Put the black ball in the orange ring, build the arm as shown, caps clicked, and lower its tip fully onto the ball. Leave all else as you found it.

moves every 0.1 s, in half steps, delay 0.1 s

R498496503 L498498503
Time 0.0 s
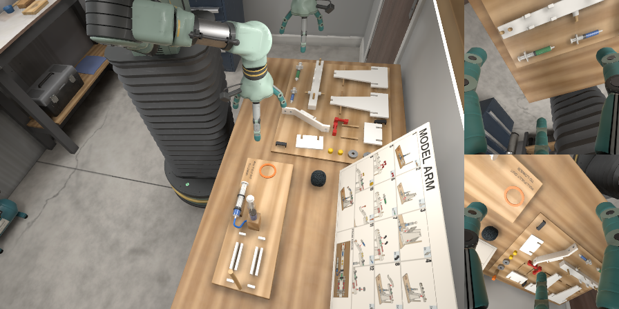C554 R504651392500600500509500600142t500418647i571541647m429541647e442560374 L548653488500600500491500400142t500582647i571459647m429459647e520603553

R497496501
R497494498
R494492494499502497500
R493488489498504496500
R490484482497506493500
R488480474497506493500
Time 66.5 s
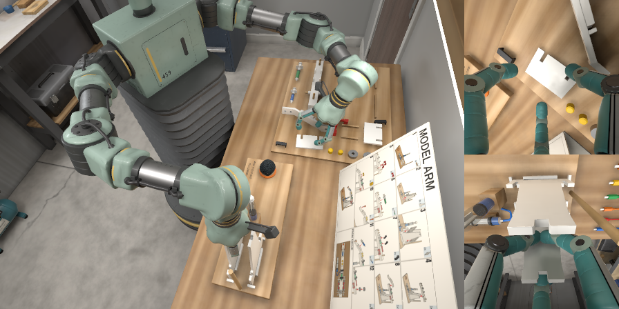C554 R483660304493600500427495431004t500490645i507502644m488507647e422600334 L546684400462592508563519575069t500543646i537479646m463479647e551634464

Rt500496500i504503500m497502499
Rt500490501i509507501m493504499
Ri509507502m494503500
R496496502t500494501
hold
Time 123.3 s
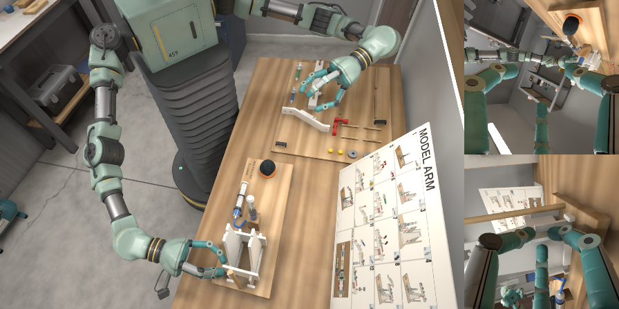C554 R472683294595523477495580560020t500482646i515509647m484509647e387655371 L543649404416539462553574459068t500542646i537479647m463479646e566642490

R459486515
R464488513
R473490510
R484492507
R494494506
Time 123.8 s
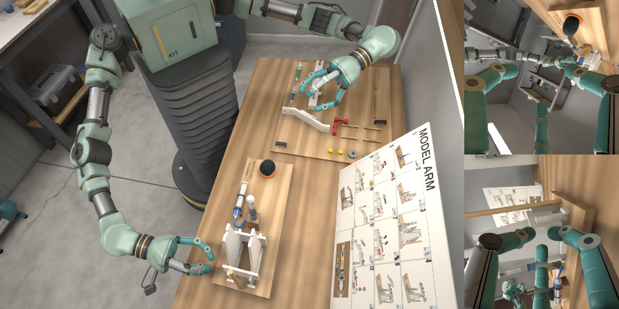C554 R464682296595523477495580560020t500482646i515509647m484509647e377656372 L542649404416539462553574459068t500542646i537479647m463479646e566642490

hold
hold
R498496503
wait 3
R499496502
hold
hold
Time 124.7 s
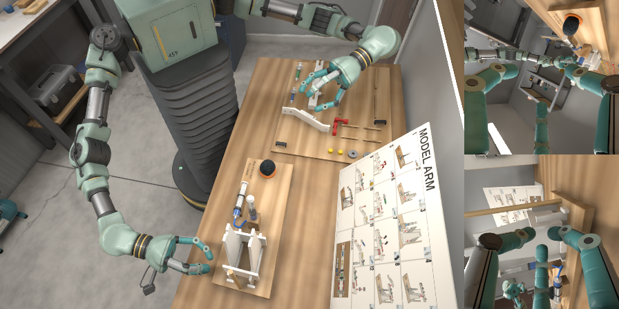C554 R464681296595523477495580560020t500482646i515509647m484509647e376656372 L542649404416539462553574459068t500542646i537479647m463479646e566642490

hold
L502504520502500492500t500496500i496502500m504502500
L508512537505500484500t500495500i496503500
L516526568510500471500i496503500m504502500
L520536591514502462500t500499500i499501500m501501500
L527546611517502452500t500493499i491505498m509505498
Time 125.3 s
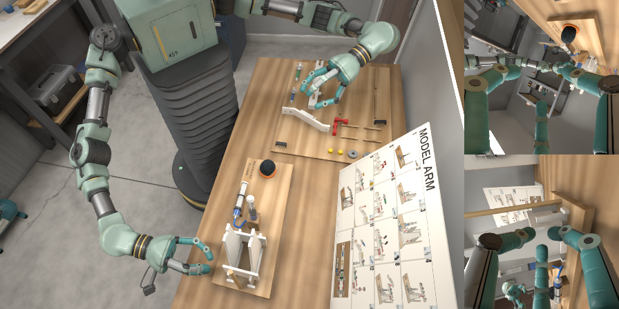C554 R464681296595523477495580560020t500482646i515509647m484509647e376656372 L544652409419547463559571461061t500538646i533481647m467481647e568641495

L528552621520504447500t500498500i498501500m502502500
L528554624521504445500t500494499i491505498m508505498
L528552621523504446500t500501501i502499501m498499501
L529554622523502446500
L528554624524502444500
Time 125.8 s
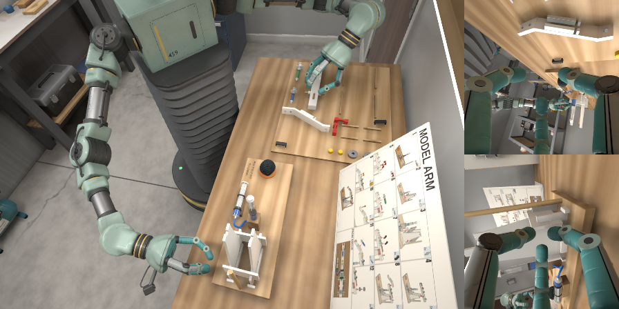C554 R464681296595523477495580560020t500482646i515509647m484509647e376656372 L551665436446580475583546470049t500534646i528484646m472484646e570632521

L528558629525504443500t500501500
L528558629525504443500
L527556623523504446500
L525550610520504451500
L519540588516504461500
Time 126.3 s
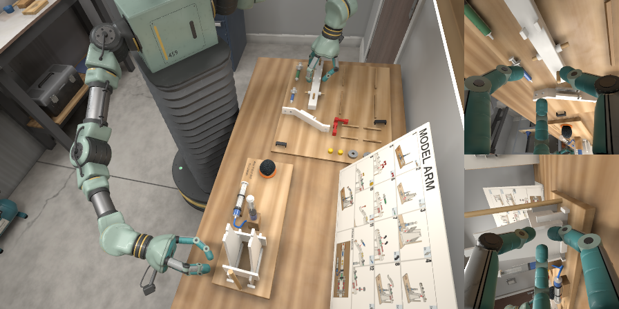C554 R464681296595523477495580560020t500482646i515509647m484509647e376656372 L558678461480597490595517473054t500535647i530483647m470483647e567626538

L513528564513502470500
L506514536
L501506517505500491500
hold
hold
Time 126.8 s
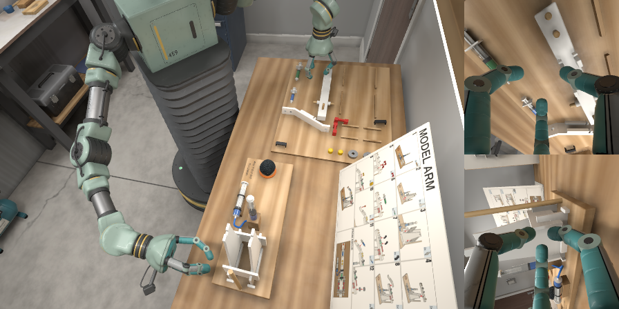C554 R464681296595523477495580560020t500482646i515509647m484509647e376656372 L562684475500600499596500473054t500535647i530483647m470483647e565623546

hold
L503496490
L511496474
L522498448
L528498430
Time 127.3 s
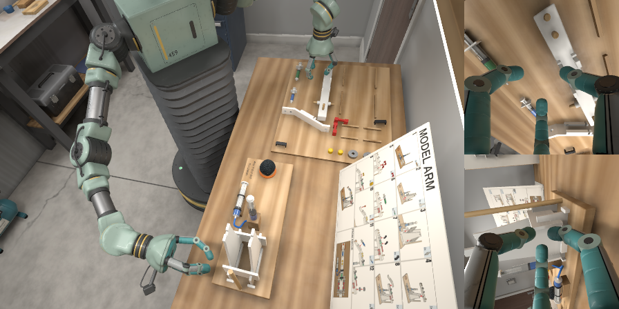C554 R464681296595523477495580560020t500482646i515509647m484509647e376656372 L563684473500600500596500473054t500535647i530483647m470483647e565624544

L526498434501500503500
L519496449
L510498471500500500500
hold
hold
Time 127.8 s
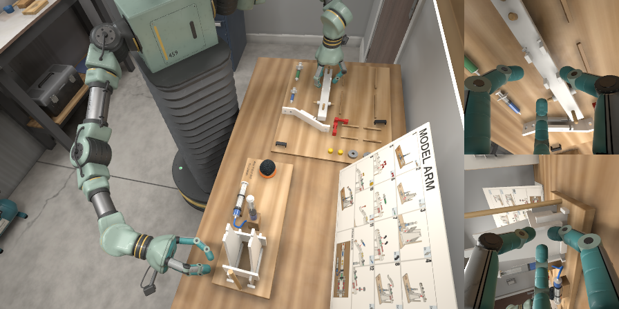C554 R464682296595523477495580560020t500482646i515509647m484509647e376656372 L568684461499600500596501473054t500535647i530483647m470483647e569628532

hold
hold
R499498502 L497502501
L497510501
L497522501
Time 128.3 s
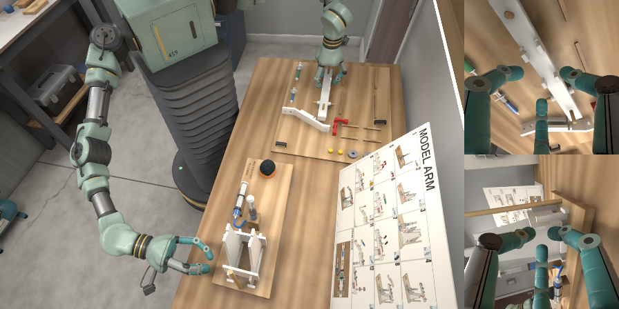C554 R464682296595523477495580560020t500482646i515509647m484509647e376656372 L568685460500600500596500473054t500535647i530483647m470483647e569629531

L500532500
L500538500
L500538500
L497532501
L497526501
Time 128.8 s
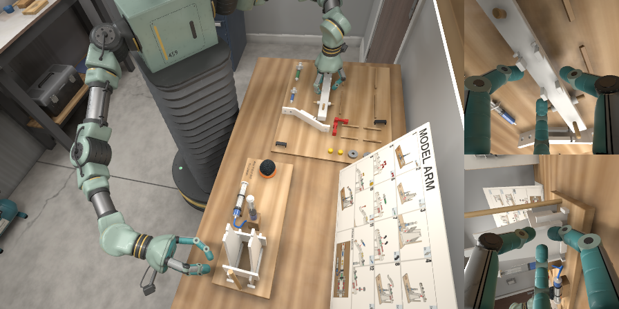C554 R464681296595523477495580560020t500482646i515509647m484509647e376656372 L568692460500600500596500473054t500535647i530483647m470483647e569631531

L496516502
L499508502
L499502502
hold
hold
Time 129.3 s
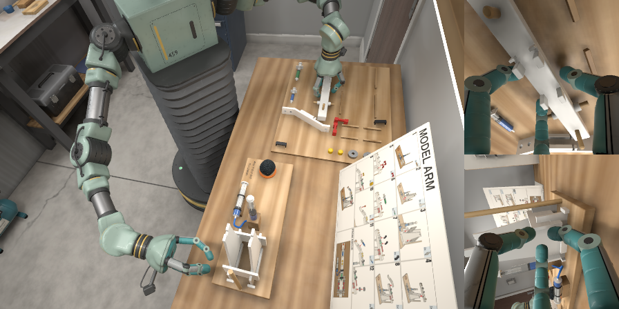C554 R464681296595523477495580560020t500482646i515509647m484509647e376656372 L568695460500600500596500473054t500535647i530483647m470483647e568633531

Lt500496500i496502500m504502500
Lt500488500i489506500m510506500
Lt500496500i497501500m503501500
Lt500495499i493504498m506503498
Lt500495498i494504497m506504497
Lt500493498i492505497m508505497
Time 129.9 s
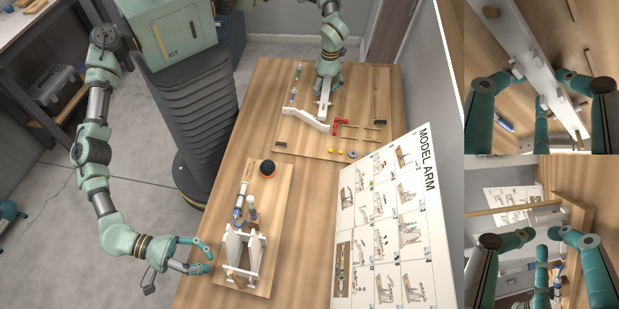C554 R464681296595523477495580560020t500482646i515509647m484509647e376656372 L568695460500600500596500472041t500529647i524485646m476485646e568633531

Li495504498m505504499
Li496504499m505504499
Lm503504499
hold
hold
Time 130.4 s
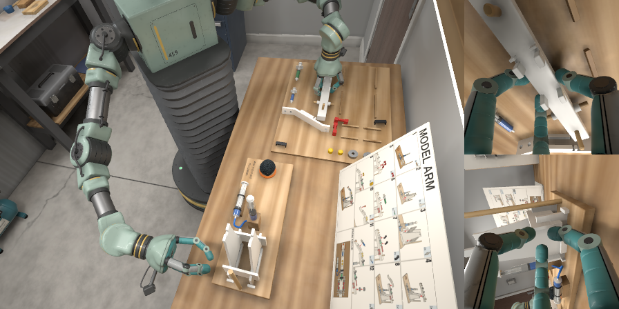C554 R464681296595523477495580560020t500482646i515509647m484509647e376656372 L568695460500600500596500472036t500529647i520487646m479486646e568633531

L499494502
L499490502
L499480502
L497470501
L497456501
L497446501i498504498m502505498
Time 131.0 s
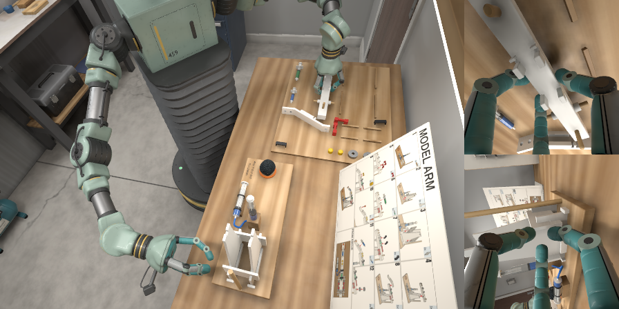C554 R464682296595523477495580560020t500482646i515509647m484509647e376656372 L568693460500600500596500472036t500529647i520487646m479486646e569632531

L499442502
L499442502
L499454502
L496468502i497503499m504503499
hold
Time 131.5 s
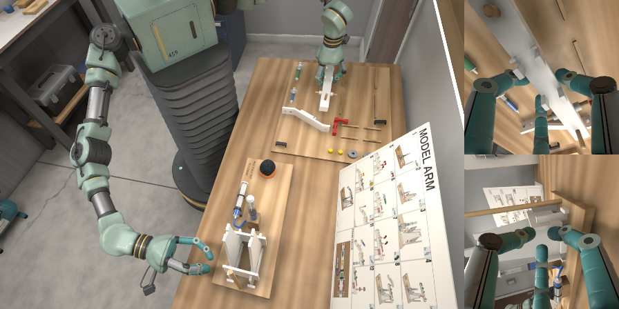C554 R464681296595523477495580560020t500482646i515509647m484509647e376656372 L568681460500600500596500473036t500529647i520487645m479487645e569628531

L499492502
hold
hold
hold
B501499499
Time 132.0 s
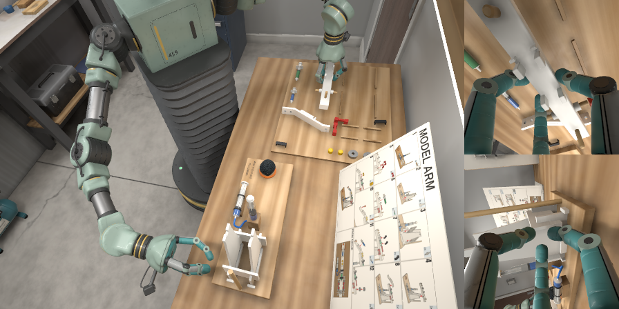C554 R464682296595523477495580560020t500482646i515509647m484509647e376656372 L568680460500600500596500472036t500529647i520486645m479486646e569628531

B506495494
B516486483
B528476471
B537468461
B542463455
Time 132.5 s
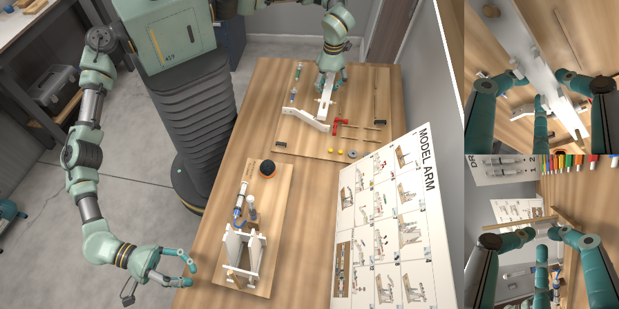C554 R451680285593523471499580560020t500482646i515509647m484509647e370656366 L564680442499600499594500467036t500529647i520486645m479486646e569628515

L495496497 B544461453
B542463455
Li497504499m502505499 B537468460
B529475469
B518485481
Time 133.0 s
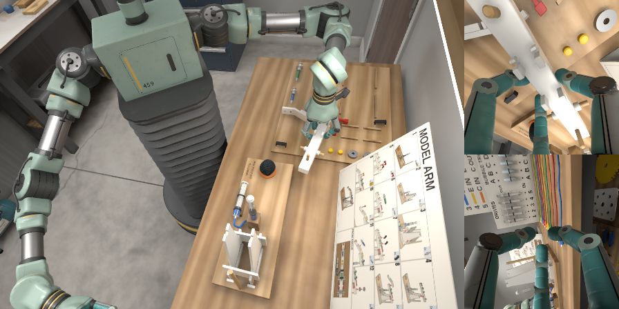C554 R410682254587523457509580560020t500482646i515509647m484509647e343656349 L547680392500600501588500452036t500529647i520487645m479487646e565628465

Lm504503498
hold
hold
hold
hold
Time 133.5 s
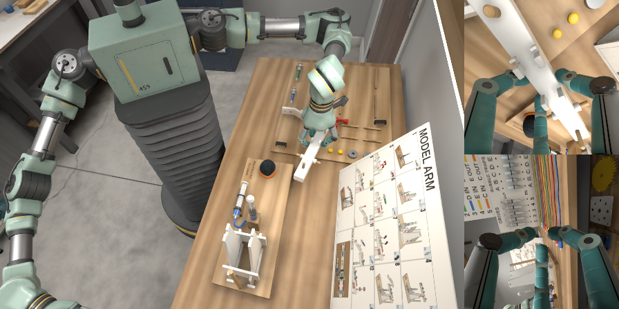C554 R405681253586523455510580559020t500482646i515509647m484509647e337656347 L546680387500600500587500450035t500529647i520487645m480486645e563627455

hold
hold
hold
hold
hold
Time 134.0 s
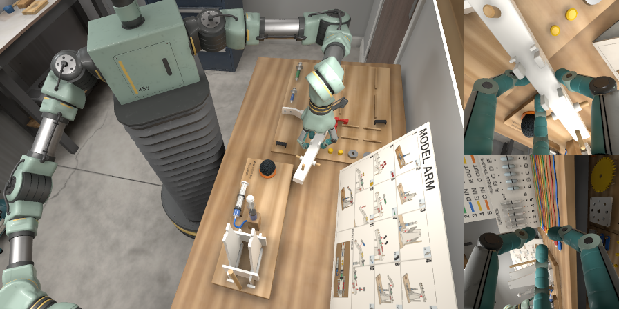C554 R405682252586523455510580560020t500482646i515509647m484509647e338656346 L545680386500600500587500450035t500529647i520487645m480486645e563628454

hold
Lm502504499
hold
R506492510497498501500 L499486495
R515484521495494504500 L499470486500498500500
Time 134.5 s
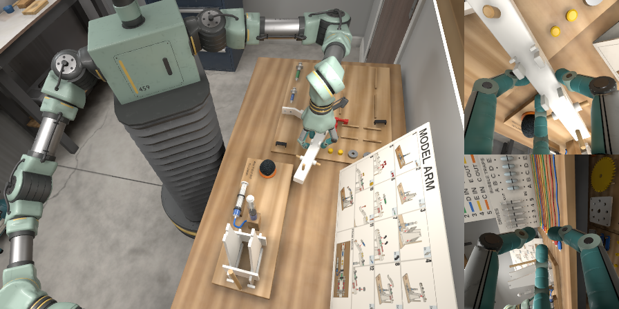C554 R405682252586523455510580559020t500482646i515509647m484509647e338656346 L545680386500600500587500450035t500529647i520487645m480487645e563628454

R536472540489488507500 L501442468500496500500
R559456561483480513500 L501418452500494500500
R578446577476474516500 L502396438500494500500
R583440584475472518500 L503382429500492500500
R584440585475470515500e489480498 L502376427500492500500e483430408
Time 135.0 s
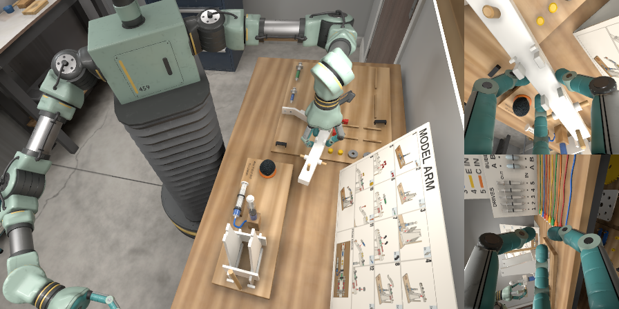C554 R416674262589525463496586550020t500482646i515509647m484509647e333654348 L546666377499600500588501453035t500529647i520487645m480487645e563624445

R584440585475470515500e497470489 L500376426498492499500e479412415
R588438587473470514500e505466484 L498380425498492499500e471402420
R590436591471468513500e512460479 L495384422499492497500e462398419
R592438592471468510500 L479404415499492497500
R591438589473468510500 L455430408500492500500
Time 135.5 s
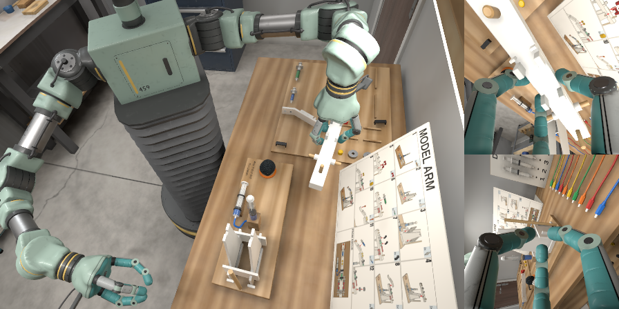C554 R435662281593530478477593529020t500482646i515509647m484509647e331647346 L546641360499600500591501459035t500529647i520487645m480487645e558607428

R588440587473468510500 L434460400500492500500e437456395
R585440583473468510500 L421482399500492500500e431470394
R584440585473468507500 L411492396498492499500
R584442585474468505500 L405496394498492499500
R573448574476472505500 L396496401498492499500
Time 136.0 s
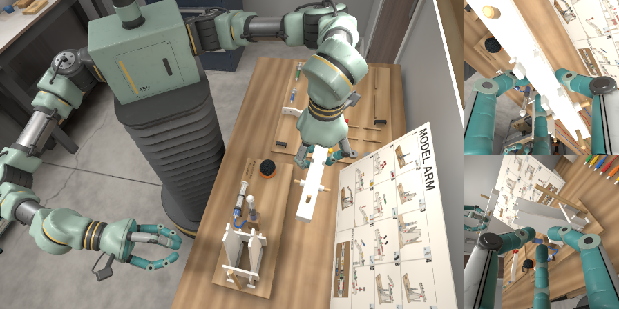C554 R454650300594533494468595503020t500482646i515509647m484509647e337639341 L532634338499600501593501464035t500529647i520487645m480487645e545596406

R553462555482480503500 L388496415498492499500
R530476532 L378498439498490499500
R512488519496494500500 L372498461498492499500
L373502478498492499500
L378506486497494501500
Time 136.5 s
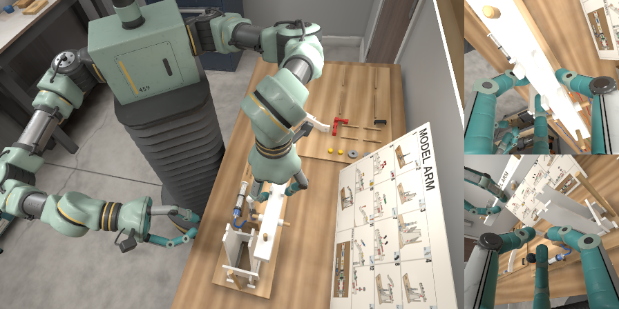C554 R463644309594534502466594489020t500482646i515509647m484509647e344635337 L504634321500600500596500471035t500529647i520487645m480487645e525595386

L405514492499494502500
L439524496
L472528500m503503499
L490526501e494530487
L498516503
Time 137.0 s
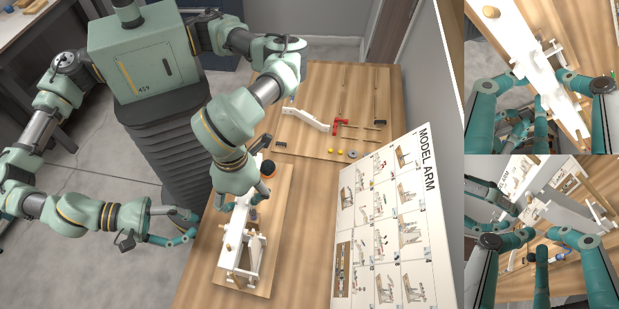C554 R463644309594534502467594490020t500482646i515509647m484509647e344635337 L491638319500600500596500473035t500529647i520487645m480486645e520598381

hold
hold
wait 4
L502498504
hold
hold
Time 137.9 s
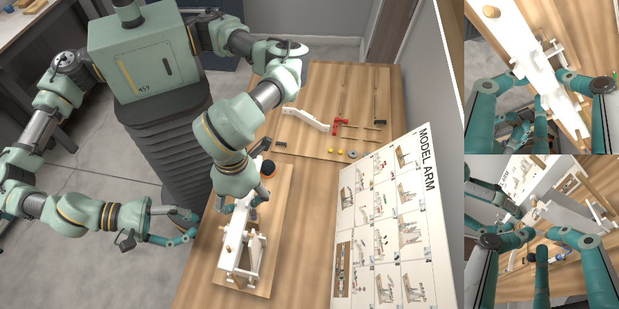C554 R463644309594534502467594490020t500482646i515509647m484509647e344635338 L491640319500600500596501473035t500529647i520487645m480486645e521601381

hold
L500504504500500504500
L501508505500498507500
L501514505500498512500
L501514505502498513500
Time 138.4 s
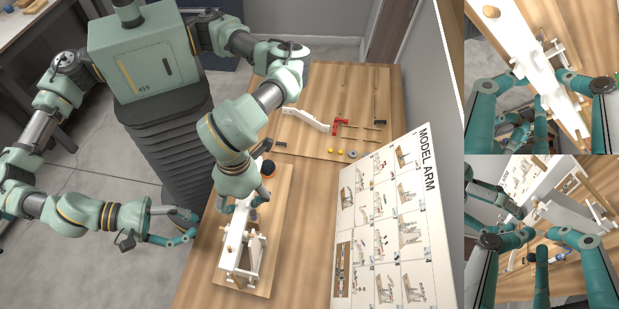C554 R463644309594534502467594490020t500482646i515509647m484509647e344635338 L491642320496600500596504474035t500529647i520487645m480486645e522603381

L501514505
L500512504
L501508503
L503504502
L506500501
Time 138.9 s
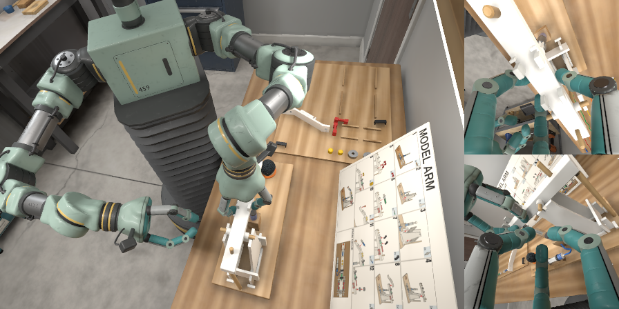C554 R463644309594534502467594490020t500482646i515509647m484509647e344635338 L491645320492600501596508474035t500529647i520487645m480486645e523606381

L506498501
L503500502499500495500
L500500504496500488500
L495502504495500485500
L495502504495500485500
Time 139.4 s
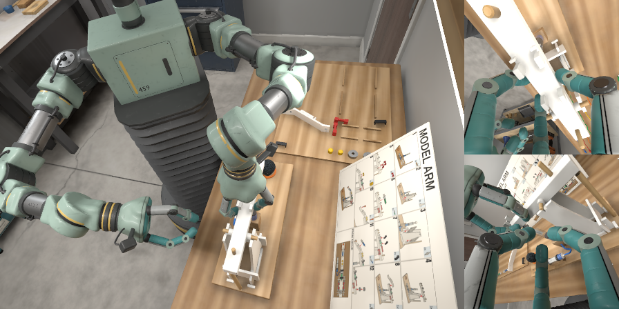C554 R463644309594534502467594490020t500482646i515509647m484509647e344635338 L492645320496600500597504474035t500529647i520487645m480486645e523606382

L495504504497500489500
L495504504
L497504505
L498504503
L501502503
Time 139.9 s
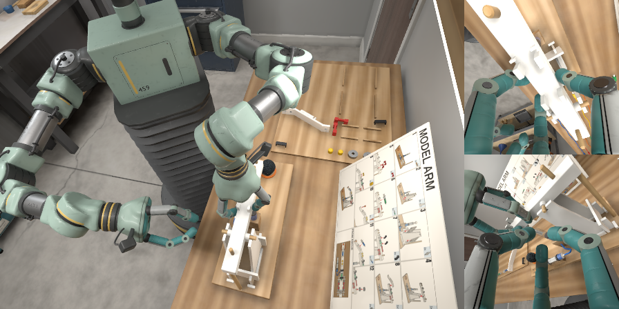C554 R463644309594534502467594490020t500482646i515509647m484509647e344635338 L491647320502600498597498474035t500529647i520487646m480486645e523605381

L501500503
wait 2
Lt500497499i499502499m501502499
Lt500499500i499500500m500500501
Lt500502500i501499500m499499500
Lt500503500i503499500m497499500
Lt500504500i504498500m496498500
Lt500506499i508497500m493497500
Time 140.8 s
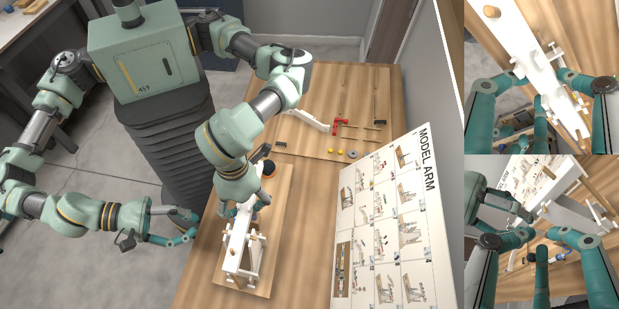C554 R463644309594534502467594490020t500482646i515509647m484509647e344635338 L491647320502600498597498474039t500531647i521485646m478485646e523606381

Lt500503500i507497501m493497501
Li506498501
Li504499501m496499501
Lm498500500
hold
Lm499500500
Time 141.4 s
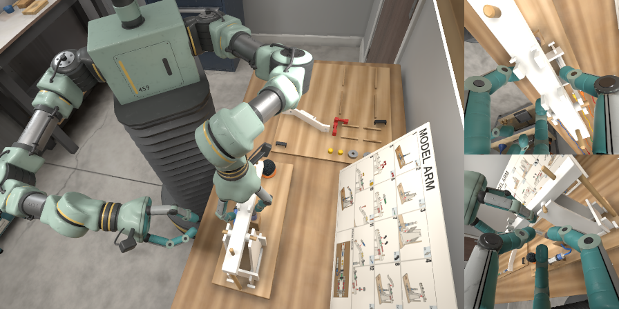C554 R463644309594534502467594490020t500482646i515509647m484509647e344635338 L491647320502600498597498474054t500535647i530482647m470482647e523606381

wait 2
L501494503
L501488503
L500476504
L498462503
L498448503
L500440504
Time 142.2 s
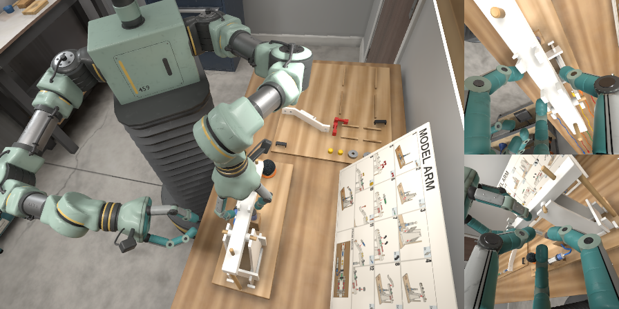C554 R463644309594534502467594490020t500482646i515509647m484509647e344635338 L491643320502600498597498474054t500535647i530482647m470482647e522603381

L501448503
L501462503
L501480503
hold
hold
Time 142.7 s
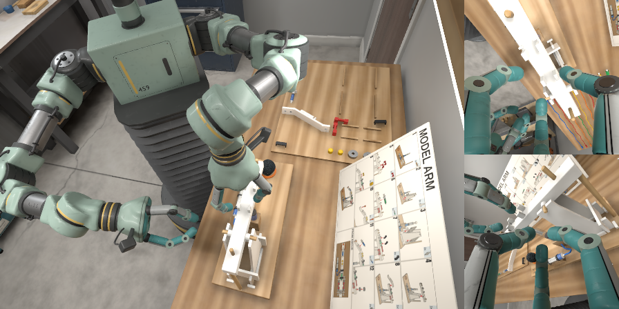C554 R463644309594534502467594490020t500482646i515509647m484509647e344635338 L491635320502600498597498474054t500535647i530482647m470482647e520596382

hold
L500488504
L500478504
L498460503
L498450503
L499450502
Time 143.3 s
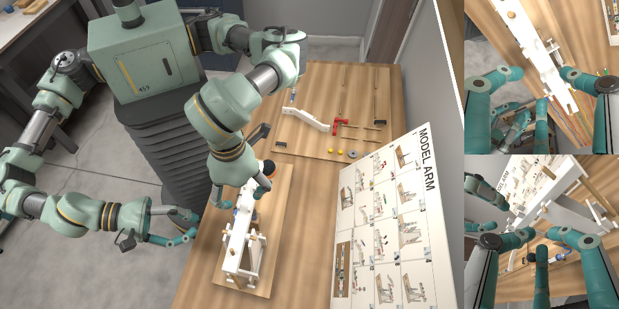C554 R463644309594534502467594490020t500482646i515509647m484509647e344635338 L491631320502600498597498474054t500535647i530482647m470482647e519594382

L501460503
hold
hold
hold
L501496503
hold
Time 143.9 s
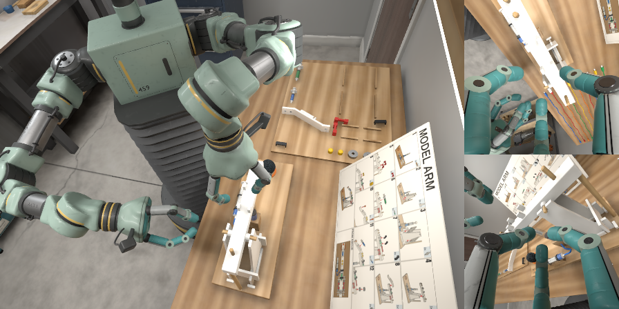C554 R463644309594534502467594490020t500482646i515509647m484509647e344635338 L491625320502600498597498474054t500535647i530482647m470482647e517589382

hold
L500498504 B501500500
B506496500
B516489499
B528482499
